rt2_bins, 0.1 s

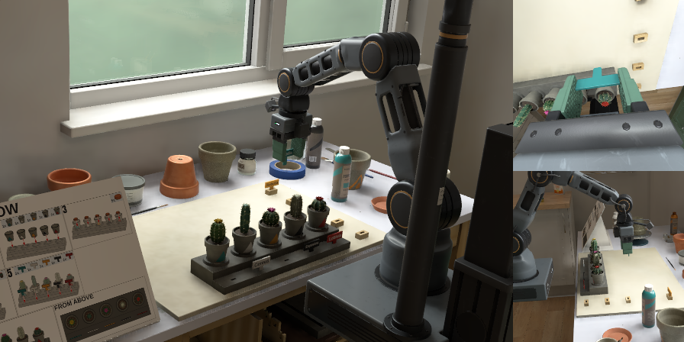R 531 -67 202, 4 0 -100, 1 -100 1, 51. Base. Camera -789 1238 846, 69 -63 -35, -65 -75 7

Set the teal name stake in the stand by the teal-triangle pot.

0 118 144 133 128 128 128 143 128 128 128
